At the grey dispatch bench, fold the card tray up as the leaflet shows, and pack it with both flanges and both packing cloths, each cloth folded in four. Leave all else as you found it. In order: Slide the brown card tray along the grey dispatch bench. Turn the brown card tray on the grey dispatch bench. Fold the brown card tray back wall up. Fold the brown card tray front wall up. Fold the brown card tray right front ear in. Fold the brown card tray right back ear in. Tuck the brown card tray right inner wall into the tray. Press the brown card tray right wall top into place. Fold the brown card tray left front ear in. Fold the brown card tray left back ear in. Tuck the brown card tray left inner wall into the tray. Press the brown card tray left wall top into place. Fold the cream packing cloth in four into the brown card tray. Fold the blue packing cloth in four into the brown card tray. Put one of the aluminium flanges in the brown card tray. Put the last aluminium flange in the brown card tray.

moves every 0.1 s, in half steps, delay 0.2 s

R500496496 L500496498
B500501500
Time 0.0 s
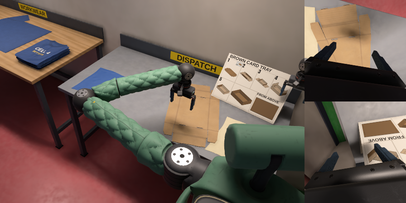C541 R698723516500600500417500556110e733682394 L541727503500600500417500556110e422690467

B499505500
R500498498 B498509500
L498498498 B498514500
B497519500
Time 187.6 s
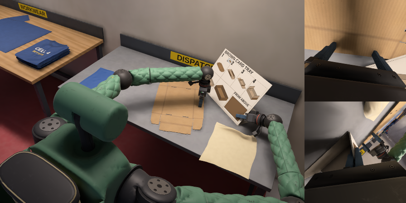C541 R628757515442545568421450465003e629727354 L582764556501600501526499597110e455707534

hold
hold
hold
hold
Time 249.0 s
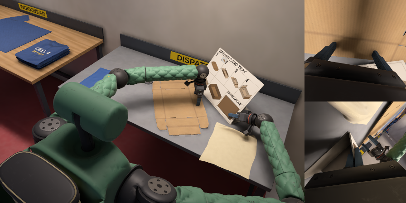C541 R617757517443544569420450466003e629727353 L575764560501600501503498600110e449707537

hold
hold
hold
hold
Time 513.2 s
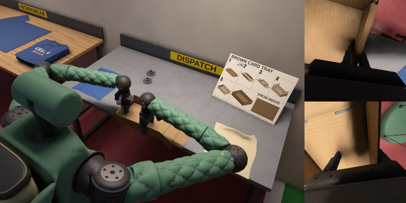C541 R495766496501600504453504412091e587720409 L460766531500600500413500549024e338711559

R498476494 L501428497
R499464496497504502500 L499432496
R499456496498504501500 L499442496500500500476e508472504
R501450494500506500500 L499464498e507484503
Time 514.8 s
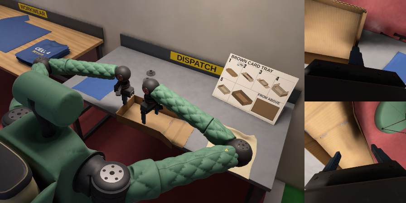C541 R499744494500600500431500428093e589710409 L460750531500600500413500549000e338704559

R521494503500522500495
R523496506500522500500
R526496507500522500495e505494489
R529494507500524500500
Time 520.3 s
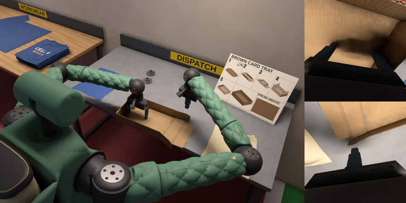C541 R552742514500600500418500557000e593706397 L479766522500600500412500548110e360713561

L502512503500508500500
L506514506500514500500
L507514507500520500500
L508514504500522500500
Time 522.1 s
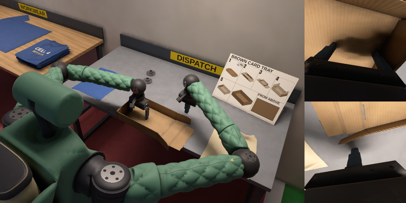C541 R552754516500600500418500557000e592713398 L481766523500600500419500559110e361712561

R496506462
R491496458
R484498458
R478498460
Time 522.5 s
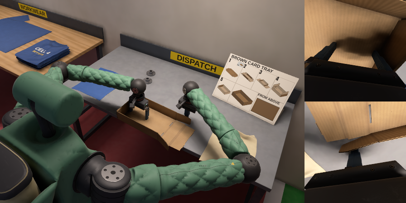C541 R552761512500600500418500557000e593715393 L481766523500600500419500559110e361712561

R477498462
R472496468
R465496473
R459498479
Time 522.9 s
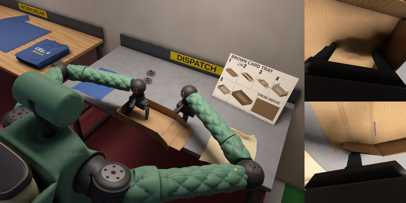C541 R549761503500600500418500557000e595715386 L481766523500600500419500559110e361712561

R458498487e498502511
R456498496
R456498503
R458498509
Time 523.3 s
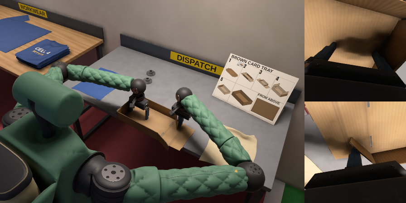C541 R541761499500600500418500557000e595716386 L481766523500600500419500559110e361712561

R460496515
R461496521
R465498526
R470498530
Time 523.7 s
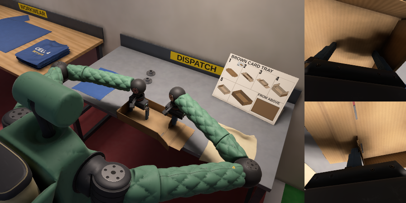C541 R532761501500600500418500557000e593717391 L481766523500600500419500559110e361712561

R475498534
R479498533
R483498533e486498541
R490496528
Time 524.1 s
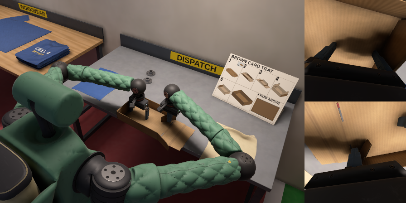C541 R526761507500600500418500557000e591718400 L481766523500600500419500559110e361712561

R492496520
R495498511
hold
hold
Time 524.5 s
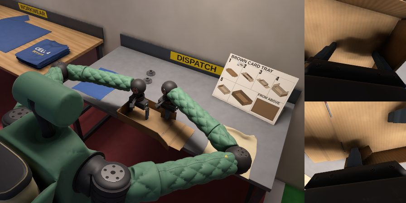C541 R523761513500600500418500557000e589717406 L481766523500600500419500559110e361712561

hold
R503498486
R508498473
R519498461
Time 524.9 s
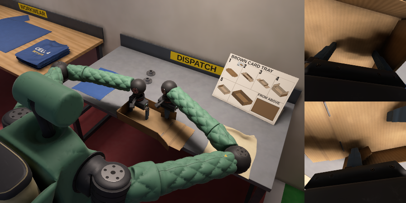C541 R523761513500600500418500557000e588718407 L481766523500600500419500559110e361712561

R528498455
R540492452
R546484454
R541472453
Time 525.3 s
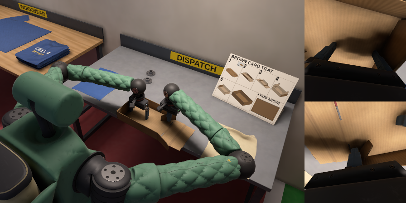C541 R527761506500600500418500557000e591717398 L481766523500600500419500559110e361712561

R524462450
R500448440e513474458
R480442434e512474461
R463448431e508482468
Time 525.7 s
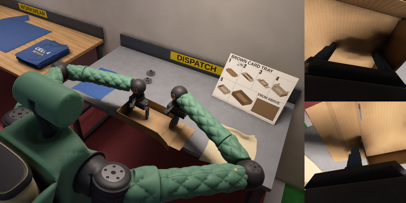C541 R535756496500600500418500557000e595715386 L481766523500600500419500559110e361712561

R453460430e505488475
R448474429e505492475
R445484426e503492476
R442492424
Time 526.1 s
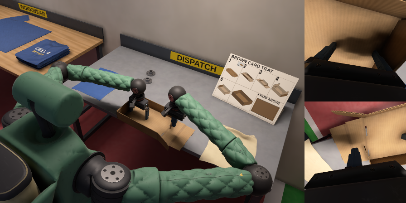C541 R529745481500600500418500557000e597709377 L481766523500600500419500559110e361712561

R438500421
R444512434
R457526450
R473552470
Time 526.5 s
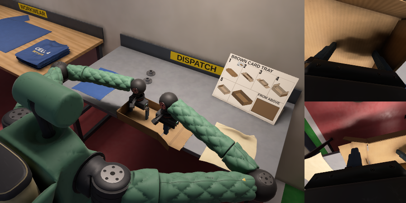C541 R517744465500600500418500557000e598708371 L481766523500600500419500559110e361712561

R488570489
R499564498
R509544506
R521524513
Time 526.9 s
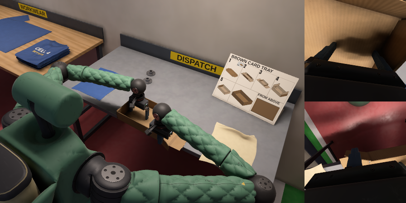C541 R511754457500600500418500557000e598714368 L481766523500600500419500559110e361712561

R531508518
R534500523
R535498527e499492503
R530498530
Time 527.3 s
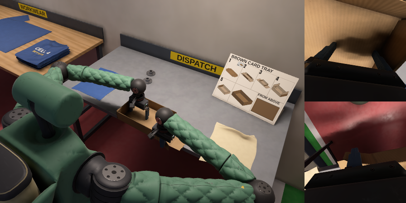C541 R516761460500600500418500557000e597717365 L481766523500600500419500559110e361712561

R525496534
R518498538
R512498540
R503498541
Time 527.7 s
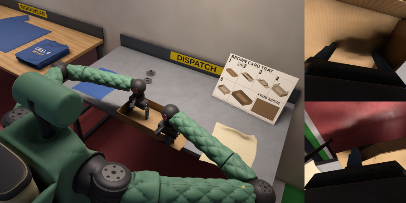C541 R523761466500600500418500557000e597715366 L481766523500600500419500559110e361712561

R499496542
R489496541
R483498540
R474498537
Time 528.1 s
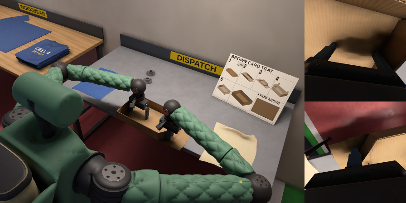C541 R524761475500600500418500557000e597716373 L481766523500600500419500559110e361712561

R471498532
R465498526e490502550
R461498521
R460496515
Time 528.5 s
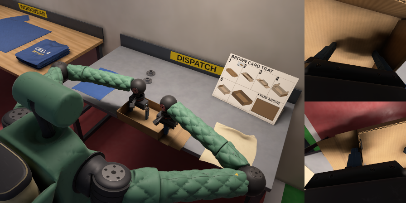C541 R520761483500600500418500557000e595718383 L481766523500600500419500559110e361712561

R457498512
R458498506
R461498502
R470498498
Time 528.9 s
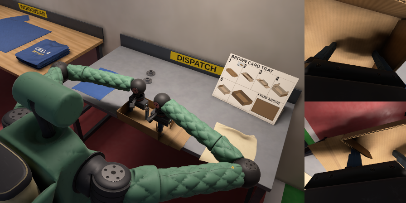C541 R512761487500600500418500557000e593719392 L481766523500600500419500559110e361712561

R477498498
R487498499
R494498499
hold
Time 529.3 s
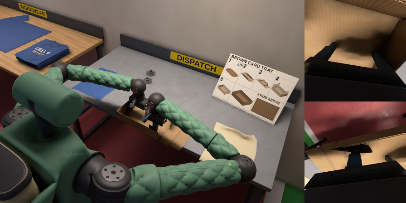C541 R505761487500600500418500557000e591720397 L481766523500600500419500559110e361712561

hold
hold
R513498501
R527498501
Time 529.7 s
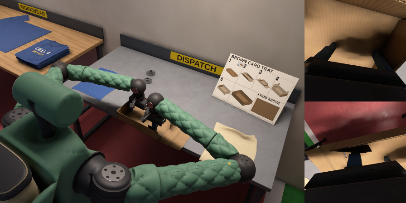C541 R505761487500600500418500557000e591720397 L481766523500600500419500559110e361712561

R542498494
R550498485
R555492475
R553486467
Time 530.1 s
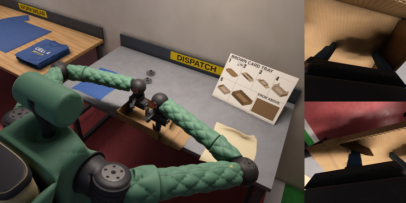C541 R511761486500600500418500557000e592719393 L481766523500600500419500559110e361712561

R554486459501500502500
R559488451504500507500e515480408
R559490441509500513500
R555490434515500519500
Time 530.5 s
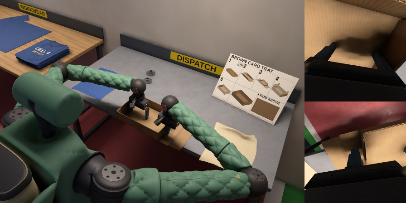C541 R524759479498600501418498557000e596717379 L481766523500600500419500559110e361712561

R553494431518500524500
R551500432518500527500
R550510435519500528500
R546518440519500528500
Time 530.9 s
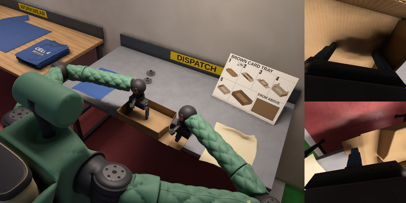C541 R536758465483598512420479556000e598713349 L481766523500600500419500559110e361712561

R530526458516502523500
R512532482512502518500
R499540498510500515500
R493544504507500510500
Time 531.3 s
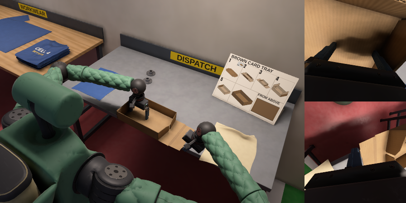C541 R544762454466591524426458552000e593708320 L481766523500600500419500559110e361713561

R489538505504500507500
R491530504
R494516502
hold
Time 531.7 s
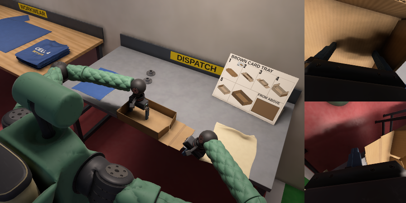C541 R543771455459587528429450550000e591710316 L481766523500600500419500559110e361712561

hold
hold
R487496509
R478494517
R476490518e508506530
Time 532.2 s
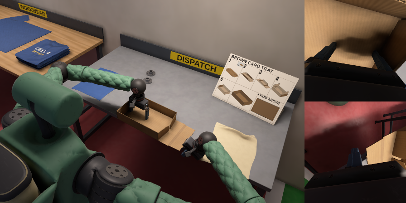C541 R543773455459587528429450550000e591711317 L481766523500600500419500559110e361712561

R480482513
R486464507
R491452504
R488444508 L499520498
